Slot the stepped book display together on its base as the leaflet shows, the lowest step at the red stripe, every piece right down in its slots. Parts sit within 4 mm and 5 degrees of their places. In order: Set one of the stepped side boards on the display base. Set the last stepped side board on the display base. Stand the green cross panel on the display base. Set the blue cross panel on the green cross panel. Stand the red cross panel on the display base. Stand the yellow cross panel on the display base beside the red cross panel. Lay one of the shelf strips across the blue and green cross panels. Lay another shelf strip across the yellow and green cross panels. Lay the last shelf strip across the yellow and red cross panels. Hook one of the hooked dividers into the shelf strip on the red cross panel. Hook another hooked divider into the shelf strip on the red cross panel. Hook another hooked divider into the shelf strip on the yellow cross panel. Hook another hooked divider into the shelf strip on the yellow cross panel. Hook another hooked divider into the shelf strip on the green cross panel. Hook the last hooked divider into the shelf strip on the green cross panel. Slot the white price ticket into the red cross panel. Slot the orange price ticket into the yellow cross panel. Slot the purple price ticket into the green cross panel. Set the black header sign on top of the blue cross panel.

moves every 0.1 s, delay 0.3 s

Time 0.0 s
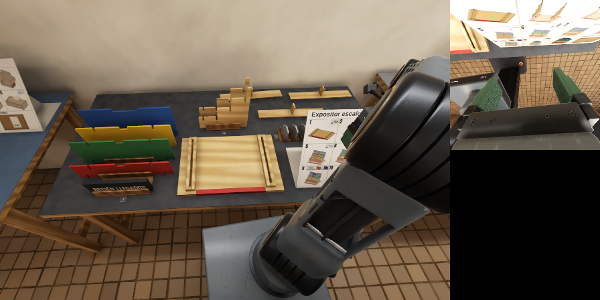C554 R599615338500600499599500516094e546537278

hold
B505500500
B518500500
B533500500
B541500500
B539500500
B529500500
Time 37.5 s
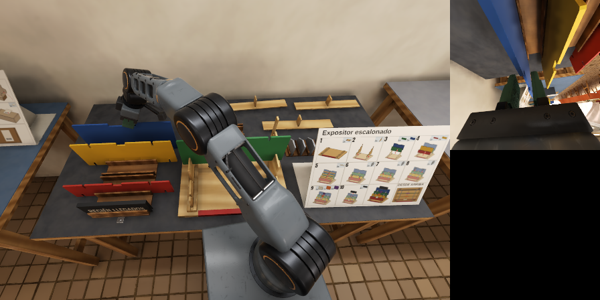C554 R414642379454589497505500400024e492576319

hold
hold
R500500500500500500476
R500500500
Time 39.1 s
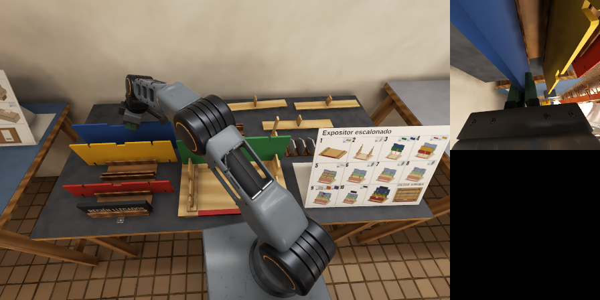C555 R414642379454589497505500400006e492575318

R529466499
R538467498500498500500
R542468498500498500500
R544469498500498500500
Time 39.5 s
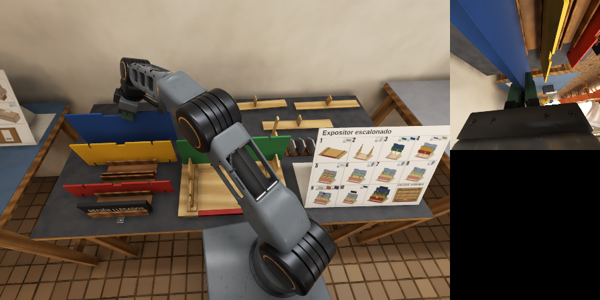C555 R418629378454589497505500400006e496569316

R545469498499498500500
R545470498499498500500
R545471498500497500500
R546471498500497500500
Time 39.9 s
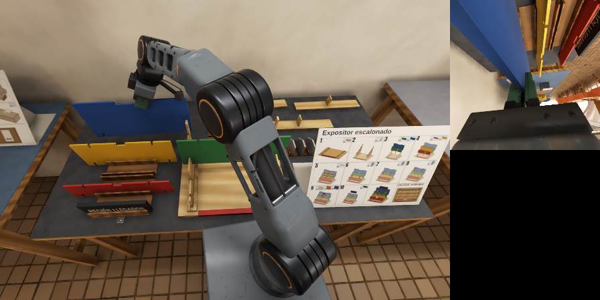C555 R438614377454589496508500400006e510554310

R547471498500498500500
R547472498500498500500
R546472498500498500500
R546473498500498500500
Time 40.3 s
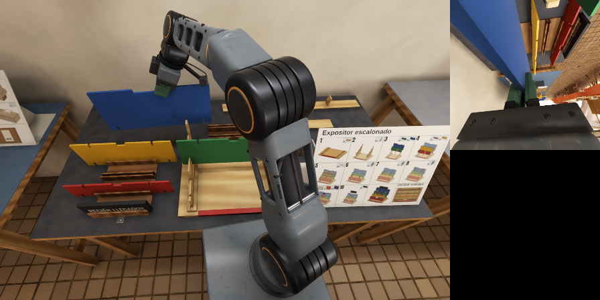C555 R455602376454589494512499401006e518548305

R547474498500497500500
R545475498500497500500
R542478499500498500500
R534484499
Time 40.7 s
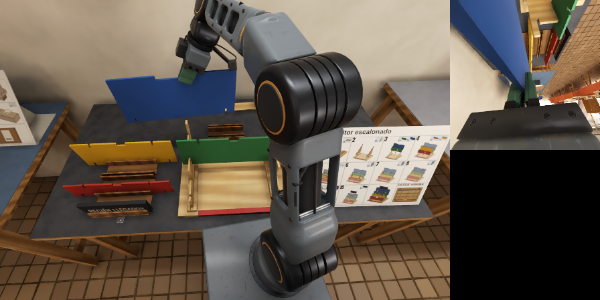C555 R478589375454588492516500401006e529542298

R524491499500499500500
R513496500
R505500501
hold
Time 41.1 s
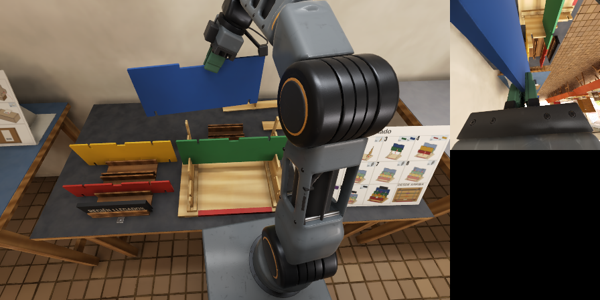C555 R495580374454588491518500402006e533541295

R500500500
hold
hold
B496500495
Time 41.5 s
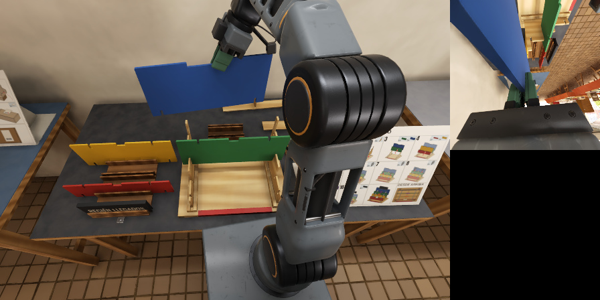C555 R497580374454589491519500402006e533541295

B485500481
R502498499 B473501464
B466501454
B467501458
B478501472
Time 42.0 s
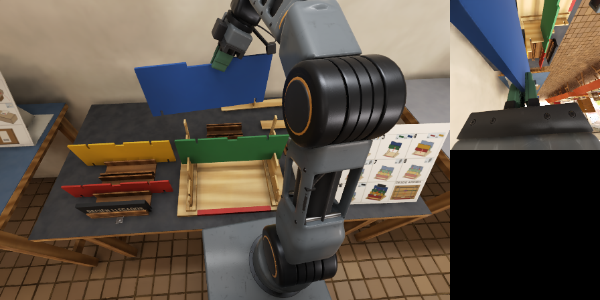C555 R497580374455589491519499402006e535541293

hold
R498501502
hold
hold
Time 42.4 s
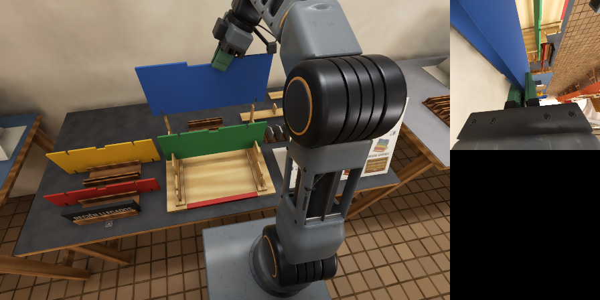C554 R497580375454588491519500402006e533541296

R501499500
hold
hold
hold
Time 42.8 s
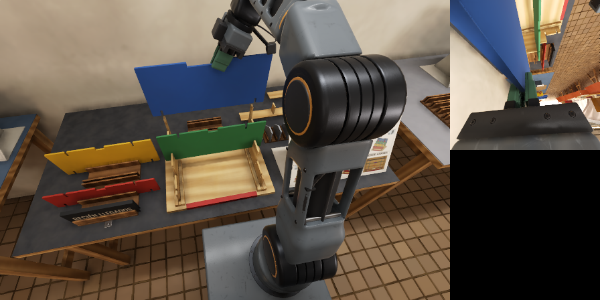C554 R497580374454589491519500402006e533541295

R500508500
R499517500
R499526500
R499531500
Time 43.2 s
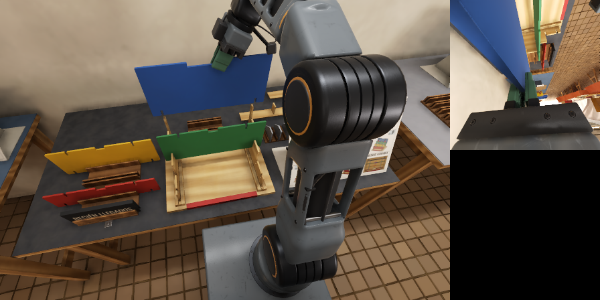C555 R497581374454589491519500402006e533541295

R499528500499500500500
R500521500
R501511500
R501503500
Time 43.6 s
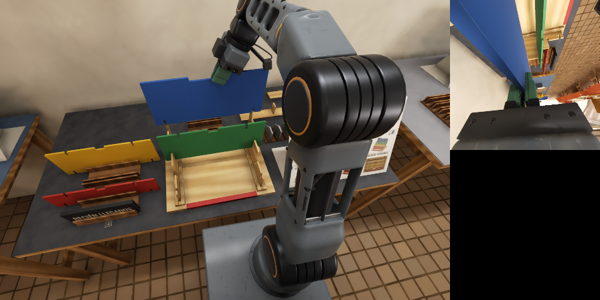C555 R496594374454589490519499402006e533541296

R500500499
hold
R500499500
hold
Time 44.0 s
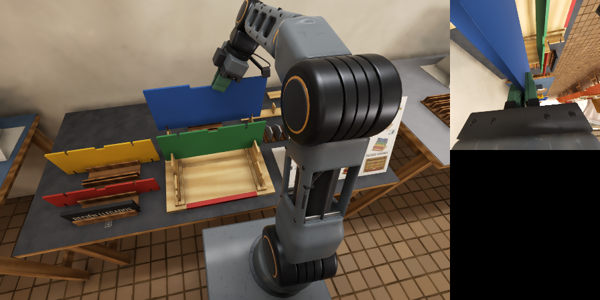C555 R497597374455589490519499402006e533541296

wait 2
R500501501
R500504502
R500506502
R500507501
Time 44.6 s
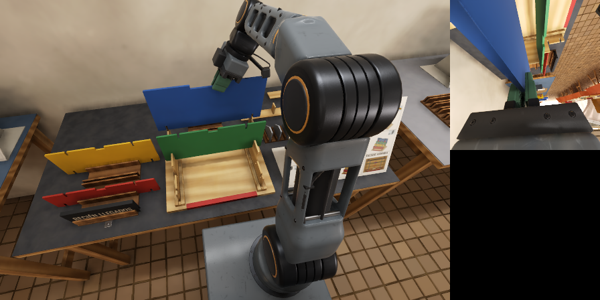C554 R497598375455589490519499402006e533541296

R500509501
R500512500
R500512500
R500511500
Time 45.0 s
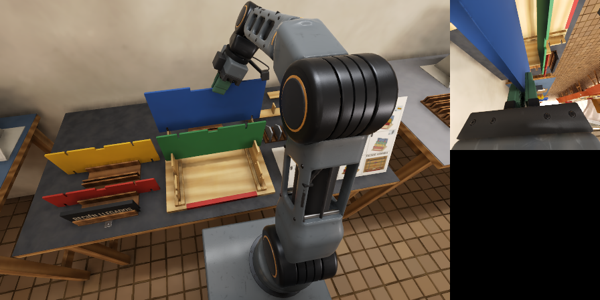C554 R496601375455589490519499402006e533542297

R500512500
R500513500
R500511500
R501508499
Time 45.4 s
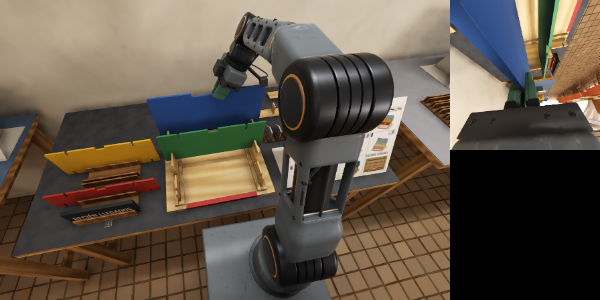C555 R496607375455589490519499402006e533542299

hold
R500500500
hold
R500500500
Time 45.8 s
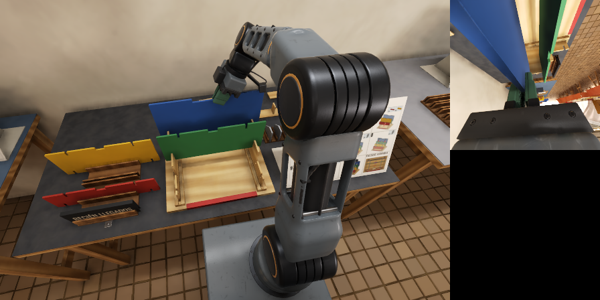C555 R497611375455589490519499402006e533543299

hold
hold
R500501500500500500518
hold
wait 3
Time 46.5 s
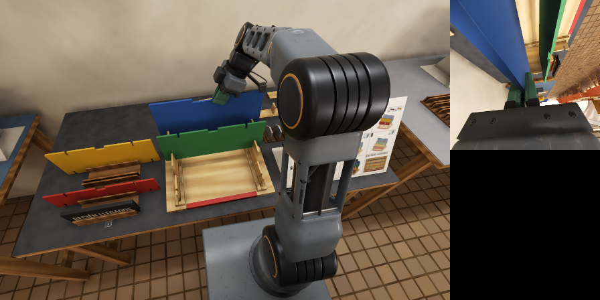C554 R496611375455589490519499402006e532543299

hold
R500495500
R500486500
R500477500
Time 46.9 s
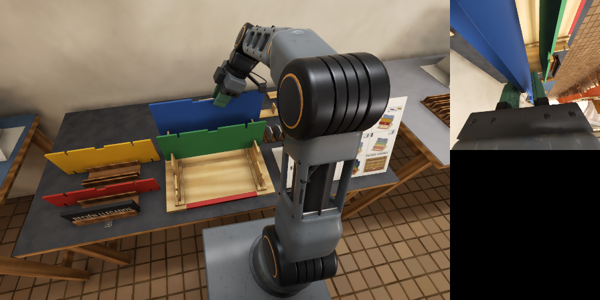C554 R496611375455589490519499402024e532543299

R500471499
R497474496
R490485490
R481497482
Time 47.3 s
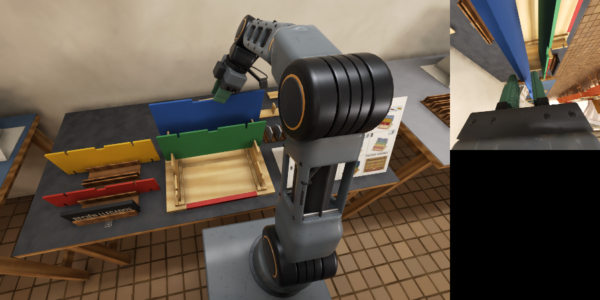C555 R496604375455589490519499402024e533542297

R473506474
R467512470
R464515469
R463517470
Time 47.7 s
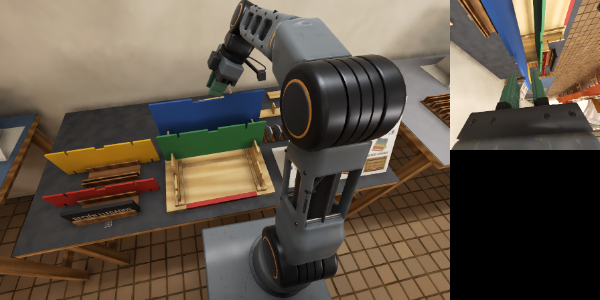C555 R490599369455589490519499402024e532540291

R462518471
R462519472500500499500
R461519473501500497500
R461520475501500495500
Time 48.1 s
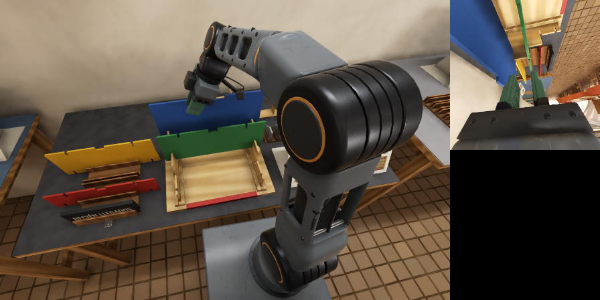C554 R474606356455589491519499402024e530538285

R460520477501500493500
R459520478502500492500
R459520479502500492500
R459521481502500491500
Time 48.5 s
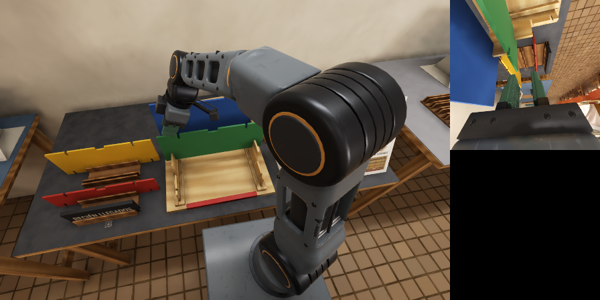C554 R457615344461592492519499402024e524539285

R458521483502500491500
R457520483502500492500
R457520484502500492500
R457522486502500492500
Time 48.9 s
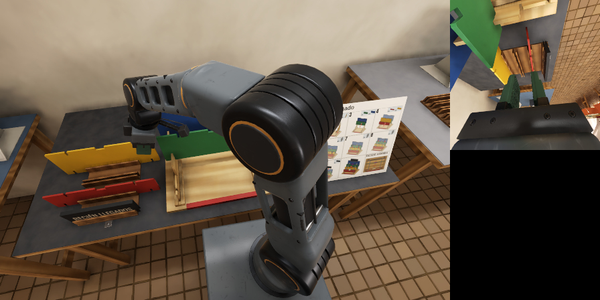C555 R438624335474596495519500402024e511544289

R458524488502500492500
R459525490502500492500
R459527491502500492500
R462529493502500493500
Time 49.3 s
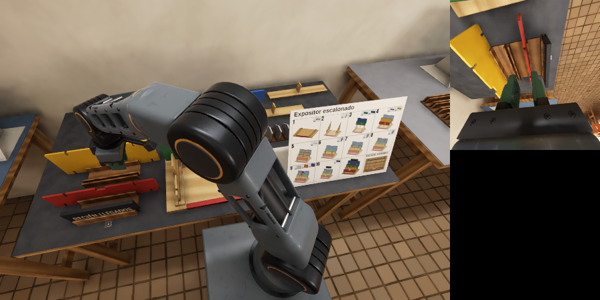C554 R419633328487599498519500402024e493554292

R467531494501500495500
R476529496501500497500
R486525499
R494517500
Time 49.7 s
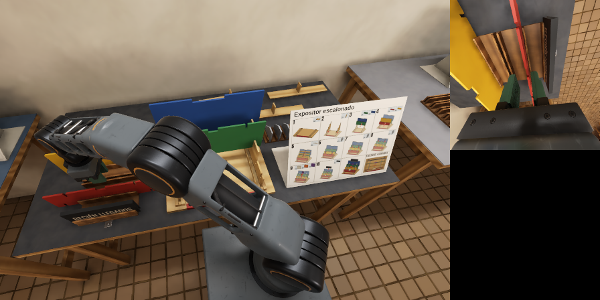C554 R402646325499600501519501402024e476573293

R499508500
R500502500
hold
R500500501
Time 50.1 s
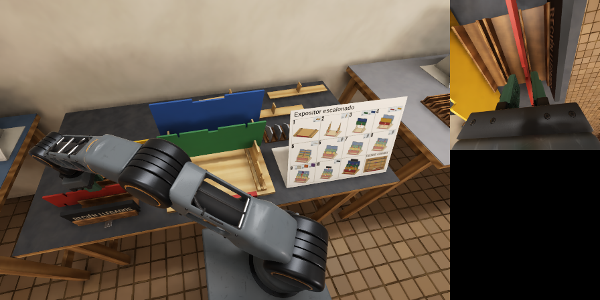C555 R396655324501600501519501402024e472580294

hold
hold
R501508500
R501517500
R501523500499500499500
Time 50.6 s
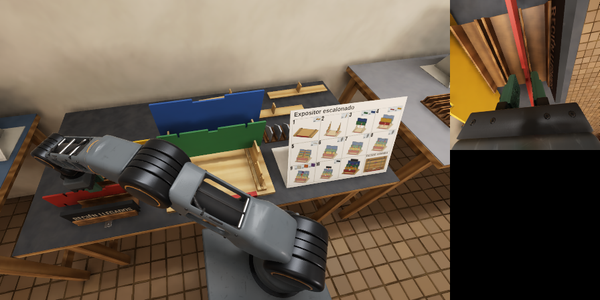C554 R396656324500600501519501402024e472580294

R500525500
R500520500
R500513500
hold
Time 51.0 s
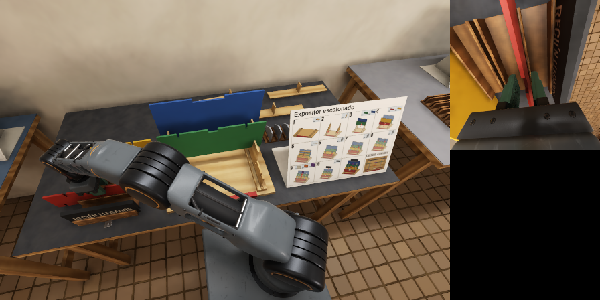C555 R397665324501600500519500402024e470585295

hold
R500500500500500500476
hold
hold
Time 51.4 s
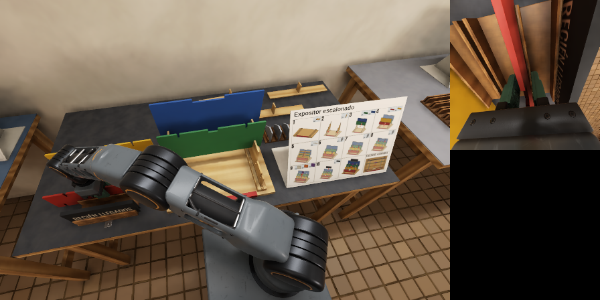C554 R397668324501600500519500402024e469587295

hold
hold
hold
hold
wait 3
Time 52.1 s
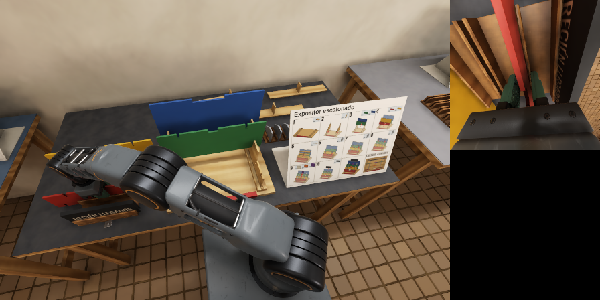C554 R397668324501600500519500402014e469587295

R500498500
R500490500
R501479500
R502468500
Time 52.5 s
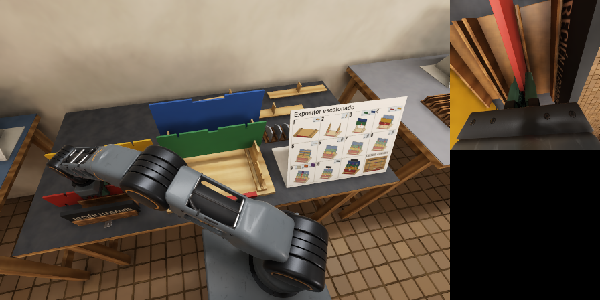C555 R397668324501600500519500402006e469587295

R504460500
R515461501
R527467502500500500500
R539474502
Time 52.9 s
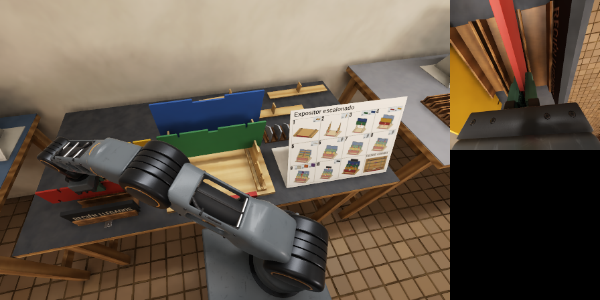C555 R397655324501600501519500402006e472580294

R548481503
R552487503
R554491503
R554494503
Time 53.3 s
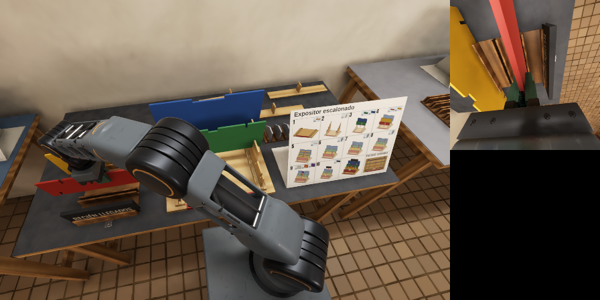C554 R413644325500600501519501402006e485562292

R554495504
R554497504
R555498503
R555498503
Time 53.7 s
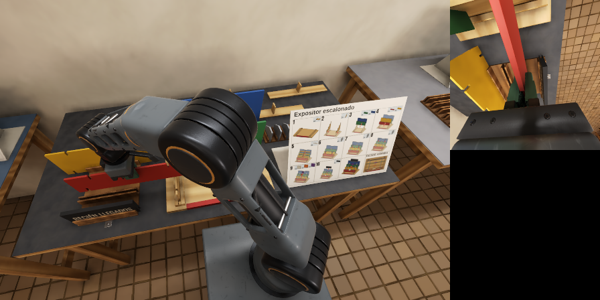C555 R437640326500600501519500402006e501548289

R554498504
R554499504
R554500503
R554501503
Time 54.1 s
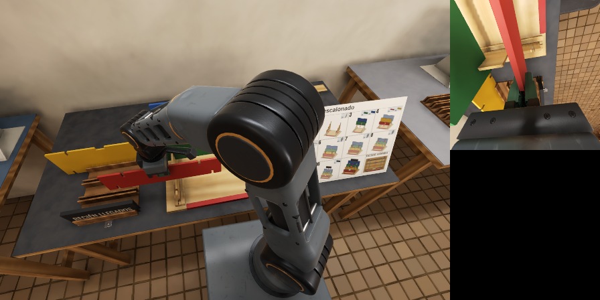C554 R461639327500600500519500402006e516541285

R554502504
R550505504
R542507503
R528511502
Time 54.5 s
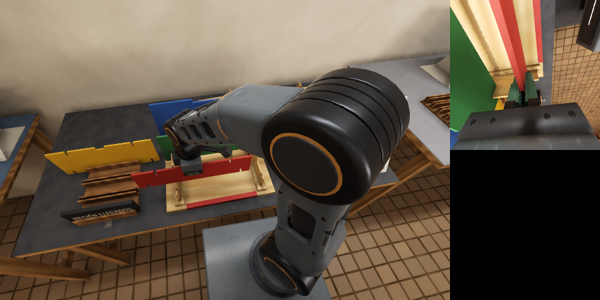C554 R481640328500600500519500402006e526538280

R515514501
R506511501
hold
R501501500
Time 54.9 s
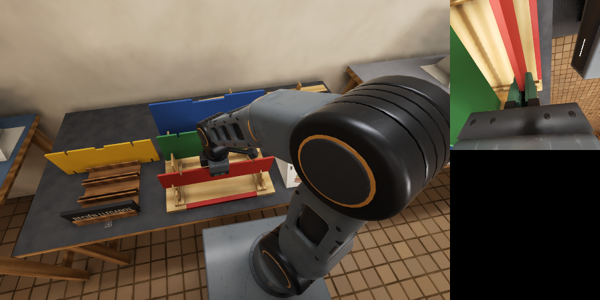C554 R497644329501600500519500402006e532537277

R500500500
hold
hold
hold
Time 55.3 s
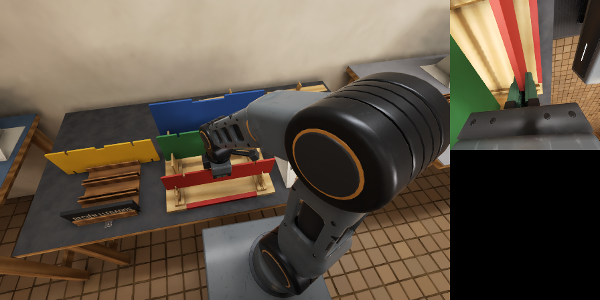C555 R498646329501600500519500402006e531537278

R500502500
R500504500499500500500
R500506500
R500507500
R500510500
R500512500
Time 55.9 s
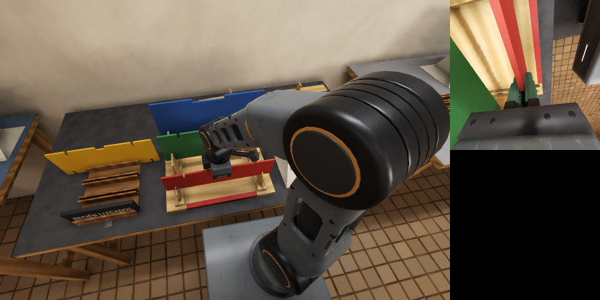C555 R498647329501600499519499402006e530537279

R500512500
R500511500
R501513500
R501514500
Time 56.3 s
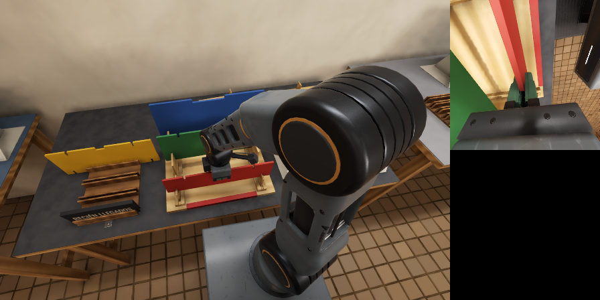C555 R498652329501600499519499402006e528538283

R500511500
R500507500
R500504500
hold
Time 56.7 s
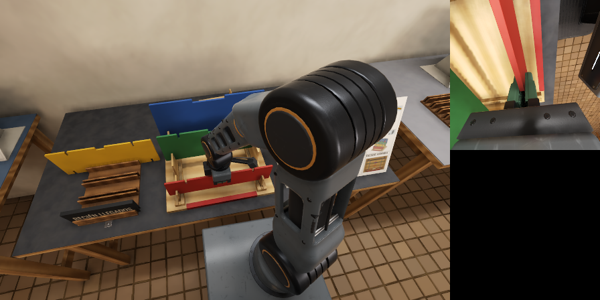C555 R498658329501600499519499402006e525539287

hold
R500501500500500501518
hold
hold
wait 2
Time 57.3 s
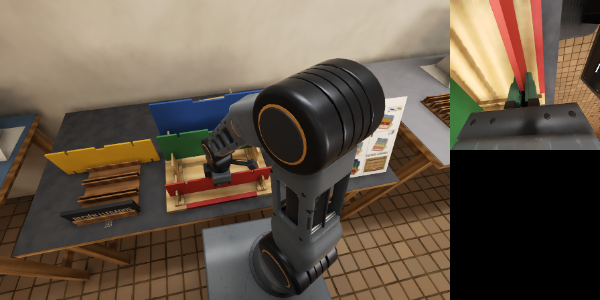C554 R498659329501600500519499402006e525540288

hold
R500500500500500500500
hold
R500495500
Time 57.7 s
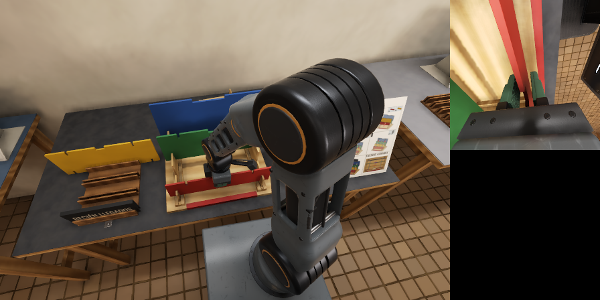C554 R498659329500600499519499402024e525540288

R500485499
R500474499
R499465500
R492465500
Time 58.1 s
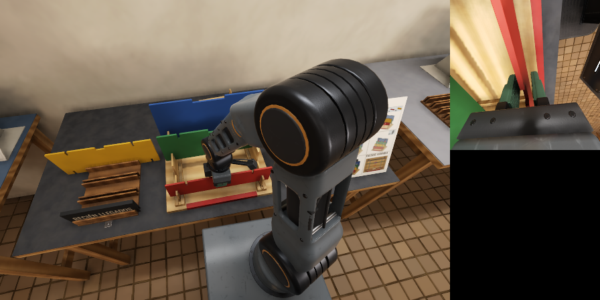C555 R498657329501600499519499402024e525539287

R481471499499500501500
R467479499499500503500
R454485499499500504500
R447489500499500504500
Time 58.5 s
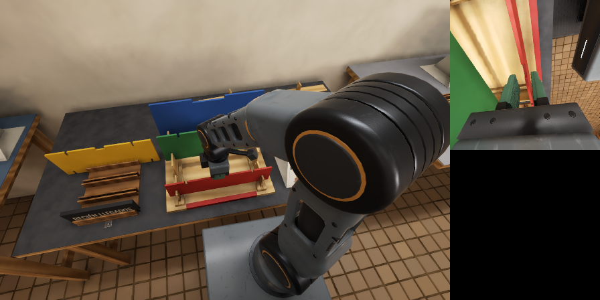C554 R495643329500600500519500402024e531537278

R445492503499500505500
R444494506499500506500
R444496508499500505500
R444498510499500505500
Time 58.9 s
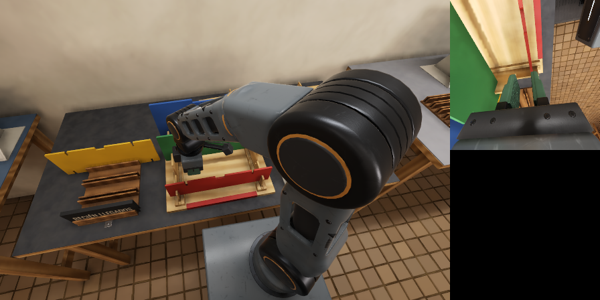C554 R472636329494600498519500402024e525538281

R445498512499500506500
R446498515499500506500
R447498518499500505500
R447499521499500505500
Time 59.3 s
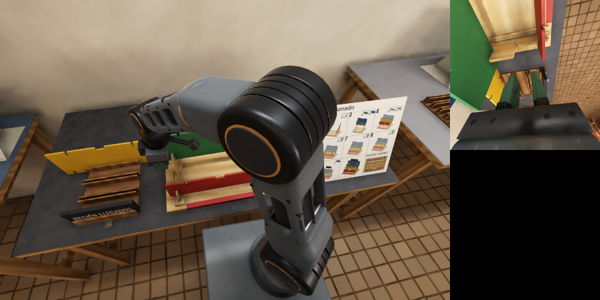C555 R447635334487599497519499402024e512543289

R448499523499500506500
R450501525500500506500
R451503528500500506500
R453506529499501505500
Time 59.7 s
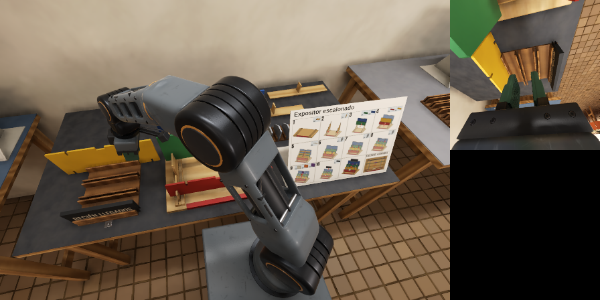C554 R424634342480598495519499402024e498554298

R457509529499501505500
R467514523500500504500
R480517516501500503500
R490515509
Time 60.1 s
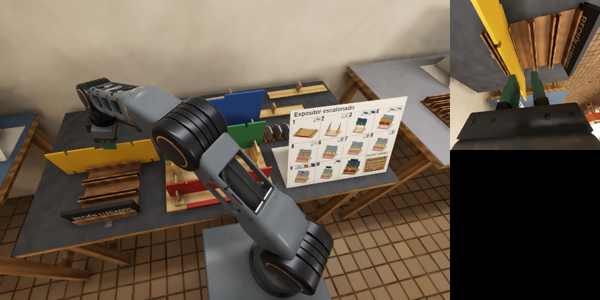C555 R404636354473596494518499402024e484573308

R497509504
hold
hold
hold
